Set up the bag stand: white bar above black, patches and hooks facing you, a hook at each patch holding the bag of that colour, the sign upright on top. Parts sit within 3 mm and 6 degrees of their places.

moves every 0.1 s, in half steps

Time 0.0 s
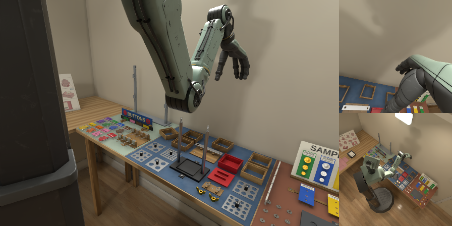C521 R568535465500600500585500552115t519487648i527625649m505626650r484626645e513540396

hold
Rm500498500
Ri497500500m500477498r500488501
Ri495500500m501448482r500451492
Ri493500499m502436455r502430465
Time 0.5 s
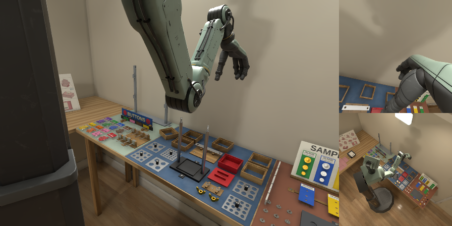C521 R568535465500600500585500552105t519487648i524625649m505598646r484606646e513540396

Rm502455450r503442438
Rm502481465r503474446
Rm501496487r501495471
Rm500499492
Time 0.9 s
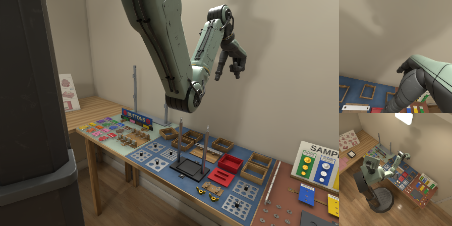C521 R568535465500600500585500552081t520487647i520621650m508553595r486548581e513540396

Ri500501500
R504500489t500503501i500497500r500500499
R509500471t500507501i500493500
R518502446t500510501i500491500
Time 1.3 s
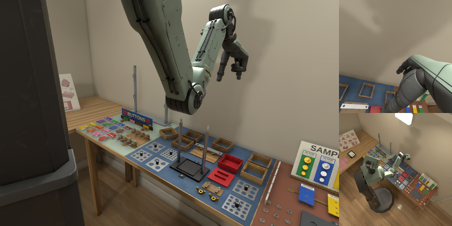C521 R570535460500600500585500552072t520492649i520615650m507553590r487548580e513541394

R527506426t500511500i500491500
R531508414t500510500i500490500
R532510413t500510500i500490500
R532510413t500510500i500489500
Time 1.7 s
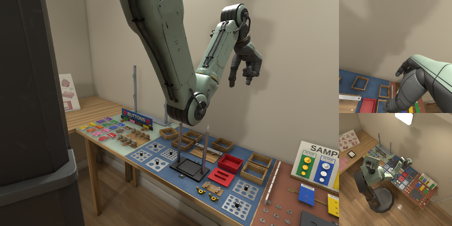C521 R576537444500600500585500552055t520504649i520604650m507552590r487548580e515545383

R532510413t500511500i500490500
R530512412t500511500i500489500
R530512412t500510500i500489500
R532512413t500510500i500489500
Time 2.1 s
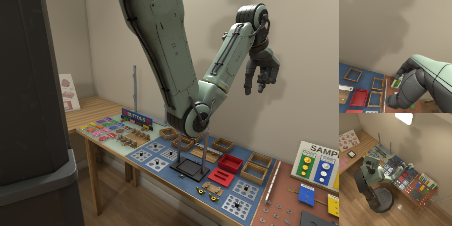C521 R583539421500600501585500552033t520519649i520589650m507552590r487548580e515549372

R532514413497504501500t499510500i500489500
R534514413497510501500t500510500i501489500
R534514413499514502500t500510500i501489500
R533512415498518504500t500510500i500494500
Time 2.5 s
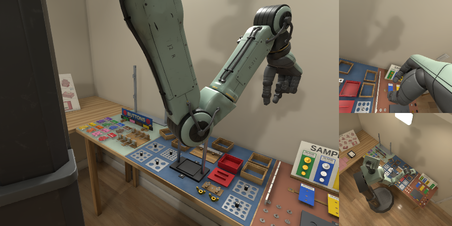C521 R590542404499600500588501547016t519529649i521577650m508552590r487548580e515550363

R534514413496520503500t500511500i500495500
R534514413496522503500t500503499i500495499m500500499
R532514413495524504500t501511496i502484495m500500497r500500497
R533516415495526504500t500502500i500499500m501500500r500501500
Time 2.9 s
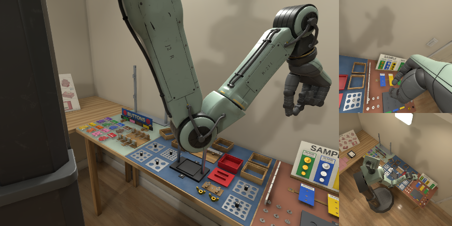C521 R598546382495600499596505529000t520542647i523564648m508552588r487548578e517551357

R533516415497528505500m500500501r500500501
R534514413497530505500t500499502
R535514414495530504500t501507498i501494498m500500499r500500499
R535516414495532504500t500501500i500501500m500500501r500499500
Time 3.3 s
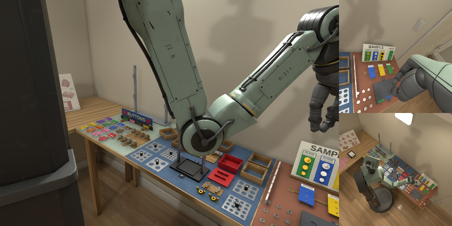C521 R605549363490600499599510506000t520544648i522566649m508552589r487549579e520550352

R535516414494534506500m500500501r500500501
R534516416494536506500m500500501r500500501
R535516414494536506500
R535516414494536506500
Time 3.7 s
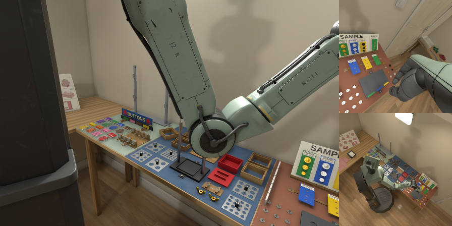C521 R612553346485599499597514482001t520542649i522570650m508552590r487548580e525548348

R537516415495536504500
R535516414495536504500
R535514414494534506500
R537514415494532503500
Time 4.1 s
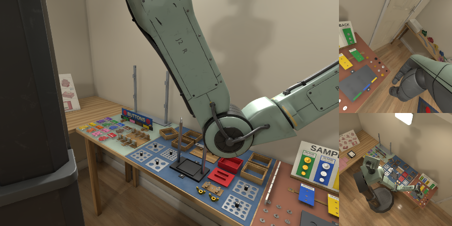C521 R620557324480598502587519454001t520541649i521571650m508552590r487548580e532544343

R536514417494528503500
R529512429496520503500
R521508450497514501500
R511504472
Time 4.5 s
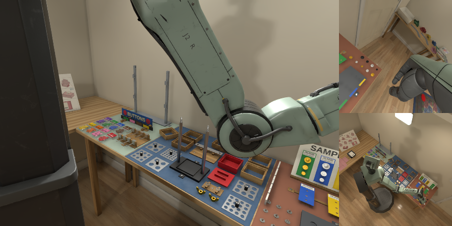C521 R626559310478597503579520441001t520541649i521571650m508552590r487548580e539539338

R505500491498502499500
hold
hold
hold
B500500501
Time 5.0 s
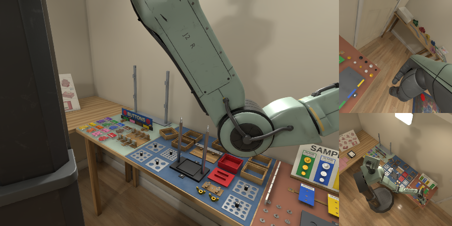C521 R626559310478598503578519441001t520541649i521571650m508552590r487548580e539539337

B500500504
B500500509
B500500515
B500500519
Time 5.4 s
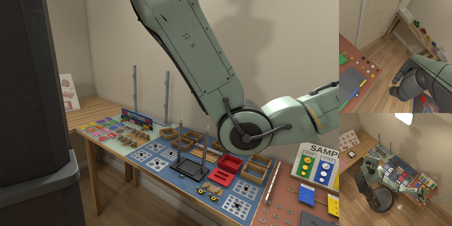C521 R627559312478598502580519443001t520541649i521571650m508552590r487548580e539539339

B500500523
B500500527
R499500502 B500500531
B500500535
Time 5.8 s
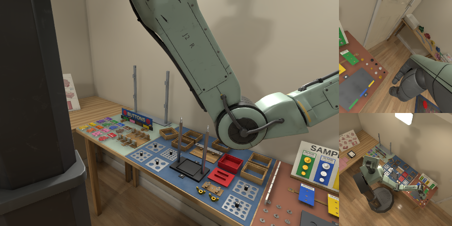C521 R628559325478598501584519449001t520541649i521571650m508552590r487548580e539539345

B500500539
B500500542
B500500546
B500500549
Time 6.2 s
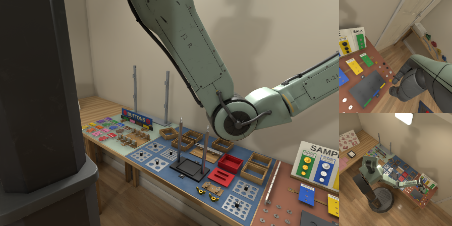C521 R629559349478598497590519461001t520541649i521571650m508552590r487548580e537539355

B500500552
B500500555
R499500502 B500500558
B500500560
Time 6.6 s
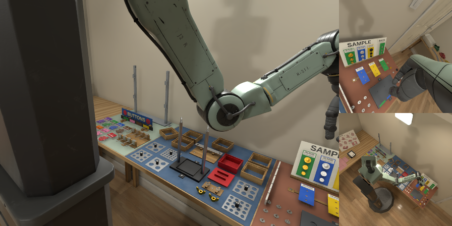C521 R625559373479598494595519475001t520541649i521571650m508552590r487548580e533539367

B500500562
B500500564
B500500566
R499498502 B500500568
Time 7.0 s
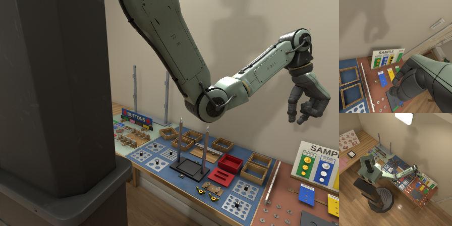C521 R615559403480598490598519494001t520541649i521571650m508552590r487548580e526539380

B500500569
B500500569
B500500569
B500500569
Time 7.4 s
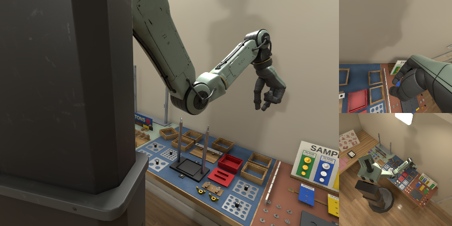C521 R598559434483598486597519515001t520541649i521571650m508552590r487548580e516539392

B500500569
B500500569
B500500568
B500500567
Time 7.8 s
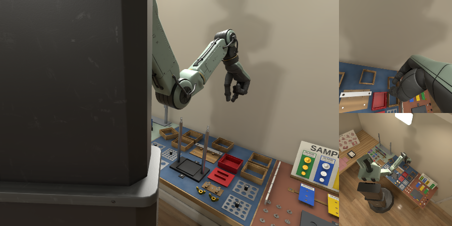C521 R571559463487598482590519538001t520541649i521571650m508552590r487548580e503539401

B500500565
R501500498 B500500564
B500500562
B500500560
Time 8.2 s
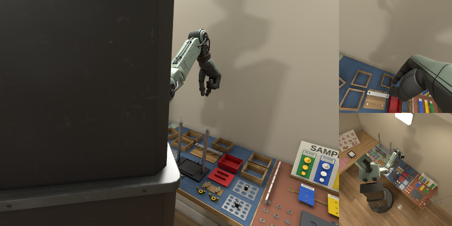C521 R544559482491598480581519556001t520541649i521571650m508552590r487548580e490539408

B500500558
B500500555
B500500552
B500500549
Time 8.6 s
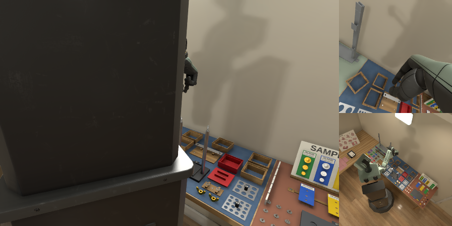C521 R521559492494598479571519567001t520541649i521571650m508552590r487548580e478539411

B500500545
B500500542
B500500538
B500500535
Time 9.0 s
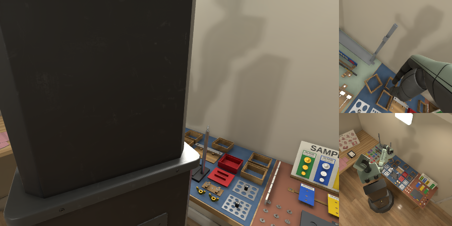C521 R497559499497598478560519577001t520541649i521571650m508552590r487548580e468539412

R503500499 B500500531
B500500526
B500500522
B500500518
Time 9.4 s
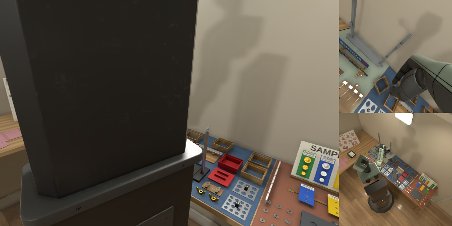C521 R485559501499598478554519582001t520541649i521571650m508552590r487548580e462539412

B500500513
B500500509
hold
B503500502
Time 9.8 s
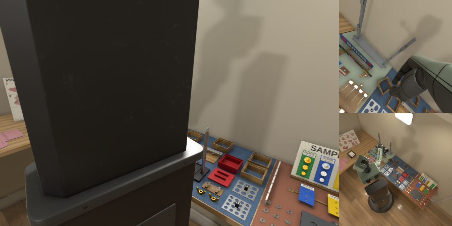C521 R479559501500598478551519584001t520541649i521571650m508552590r487548580e460539412

B511500502
B521500505
R497502505 B531500507
B540500510
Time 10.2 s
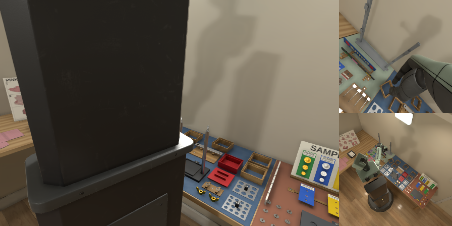C521 R472559508499598478550519585001t520541649i521571650m508552590r487548580e454539418

B548501511
B553501513
B556501512
B557501512
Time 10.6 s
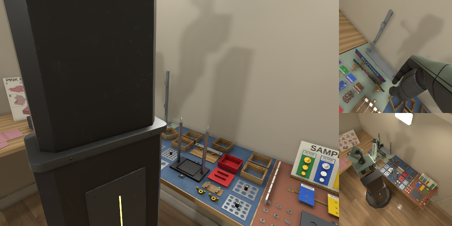C521 R451559526501598478546519586001t520541649i521571650m508552590r487548580e436539436

B556501512
B553501512
B548500511
B542500509
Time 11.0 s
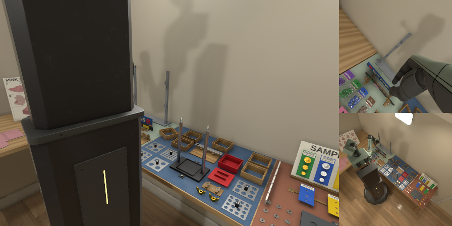C521 R431559543502598478543519588001t520541649i521571650m508552590r487548580e418539454

B534500508
B524500506
B513500503
hold
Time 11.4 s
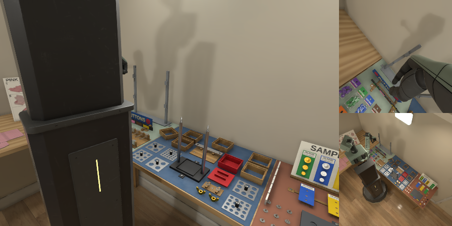C521 R418559553502597478542519589001t520541649i521571650m508552590r487548580e409539462

hold
hold
hold
hold
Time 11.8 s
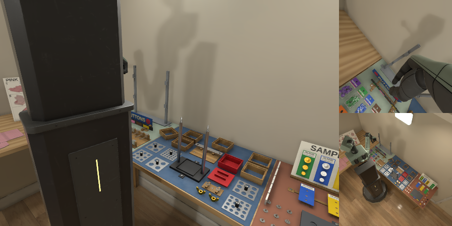C521 R419559553502598478542519589001t520541649i521571650m508552590r487548580e409539462

hold
hold
hold
R512516495
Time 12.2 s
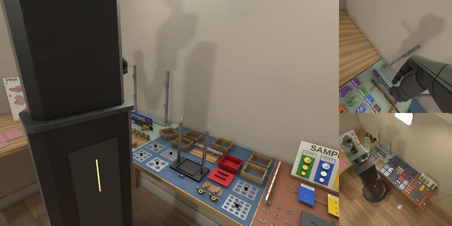C521 R418559553502598478542519589001t520541649i521571650m508552590r487548580e409539462

R524536493
R536558488502502501500
R548574483504506500500
R552584480508510498500
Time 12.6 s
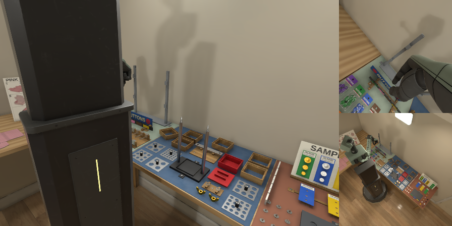C521 R426571550501598479543518588001t520541649i521571650m508552590r487548580e412543455

R552586480511516497500
R549588481514520496500
R549588481515522497500
R546590482518524496500
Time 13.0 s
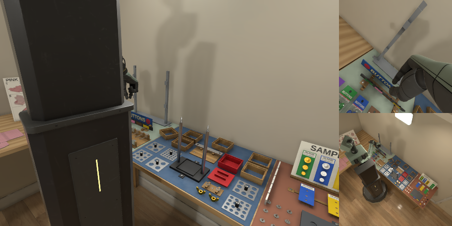C521 R436588547501599487554511583001t520541649i521571650m508552590r487548580e414549442

R545590484519526494500
R538590484518526496500
R533588486518522496500
R521570491514516496500
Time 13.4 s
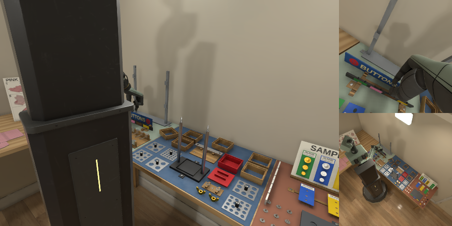C521 R447611544502600500570498571001t520541649i521571650m508552590r487548580e414552434

R509546496508510498500
R503522499
R500508500503502499500
hold
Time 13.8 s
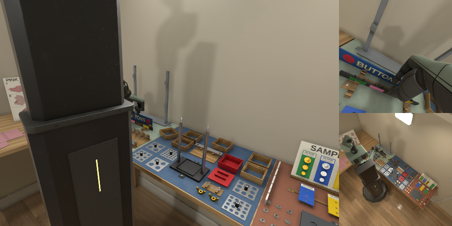C521 R448618543503600504574495567001t520541649i521571650m508552590r487548580e414553432

hold
R500512500
R500526500
R502538501
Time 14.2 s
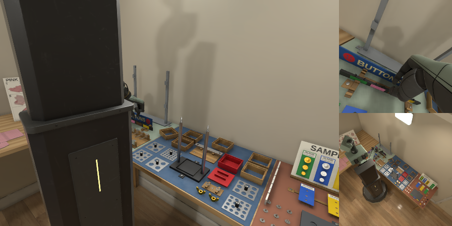C521 R448620543503600505574495567001t520541649i521571650m508552590r487548580e414553433

R502546501
R500540500
R500526500
R500514500
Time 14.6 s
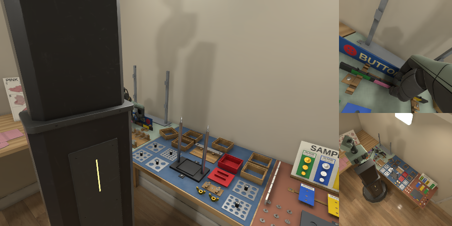C521 R448629543503600504574495567001t520541649i521571650m508552590r487548580e414552435

hold
hold
hold
Rt500504500i500498500
Rt500505500i500496500
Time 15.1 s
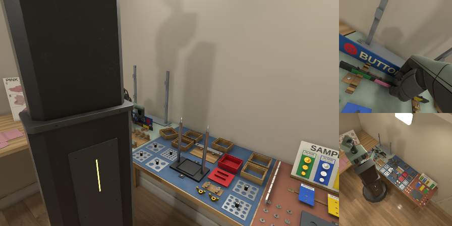C521 R448630543503600505574495567001t520541649i521571650m508552590r487548580e414552435

Rt500505500
Rt500499500i501496500
Rt500499500
R500500500t501508498i501494498m500500498r500500499
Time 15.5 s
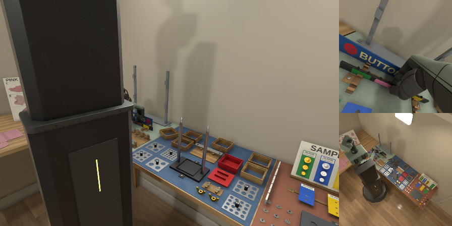C521 R448630543503600505574495567000t519543649i522566650m508552590r487548580e414552435

Rt502517495i502489496m500499496r500500496
Rt502522492i503484493
R500488500t502519493m500500496r500500496
R500470500t502519493i502483493m500500496r500500497
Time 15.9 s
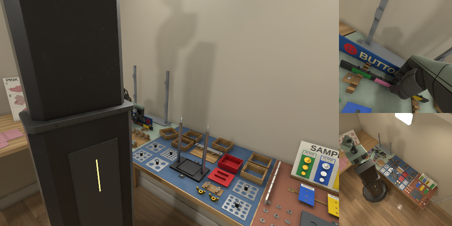C521 R448629543503600505574495567000t520547648i523566650m508552586r487548576e414552434

R503448506m500500496r500500497
R508424514m500500496r500500497
R514412524m500500496r500501497
R522410535
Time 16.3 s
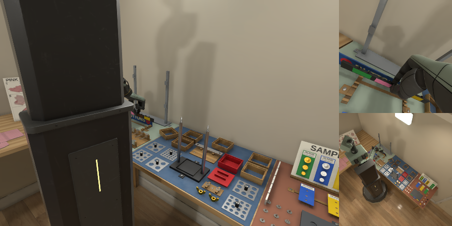C521 R450613546503600505574494567000t519547648i522566650m508552580r487549572e414552435

R532416545m500500496r500501497
R540424552497500501500
R545432554496500500500
R548438558493500501500m500502499r500501498
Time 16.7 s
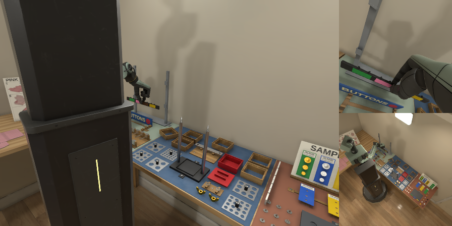C521 R458596557503600503574496567000t519547648i522566650m508552577r487550569e419547448

R545452552493500501500
R534468537496500500500
R519482519
R505492507
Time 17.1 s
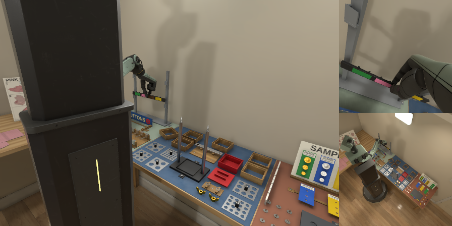C521 R466589565502600499574499567000t519547648i522566650m508554576r486551568e424539459

hold
hold
R500500500
R502500501
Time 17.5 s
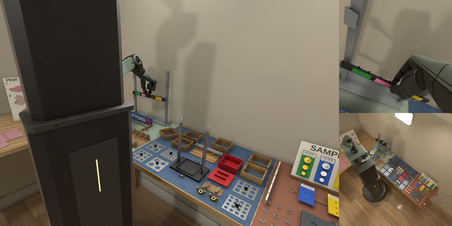C521 R466588566503600499574499568000t519547648i522566650m508554576r486551567e424539459

R506506510504500497500
R509512516507500495500
R506518515507500495500
R502520508
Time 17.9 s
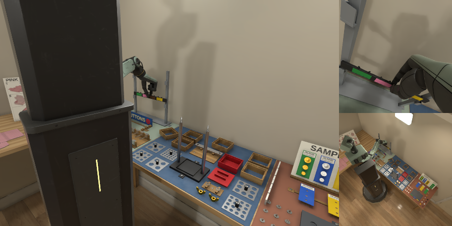C521 R468591569505600503574494567000t519547648i522566650m508554576r486551567e424539460

R498516504
R496512503504500502500
R498514504
R502518501503500504500
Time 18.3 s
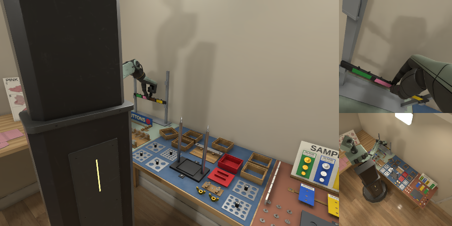C521 R467595569505600505574493567000t519547648i522566650m508554576r486551567e424539460

R503518499t504519493r500501500
R503520499
hold
hold
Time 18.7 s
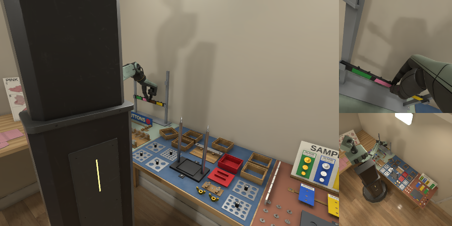C521 R467598569503600506574494567000t519547648i522566650m508554576r486552567e424539459

hold
Rt503514495i502487495
R500500500t501505499i501496499
Rt500499500i500501500
hold
Ri500501500
Rt500500499
Rt500497500i499503500
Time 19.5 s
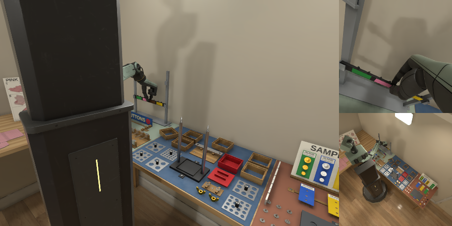C521 R467598569503600506574494567000t519544649i522568650m508554576r486552567e424539459

Rt501493500i499508500m500499503r500499503
Rm500499504r500499506
R500500500t500496500i499504500m500499509r500499506
R500498500m500500506r500499507
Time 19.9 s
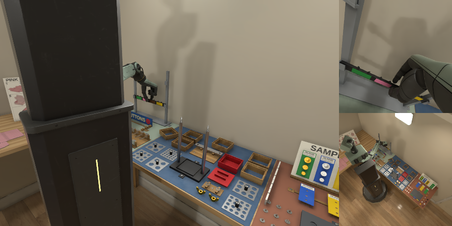C521 R467598569503600506574494567007t520538649i521574650m508553580r487550572e424539459

R500484500m500501505r500499506
R501468498m500500503r500498505
R501466494m500500503
R501470485
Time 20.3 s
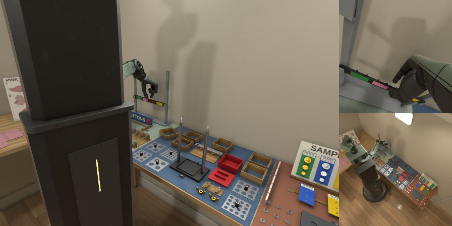C521 R468593569503600506574494567007t519538649i521575650m508553587r487548579e424540458

R502474462497498501500m500500502
R500478438496496503500
R494488419
R488498409497498501500m500500501
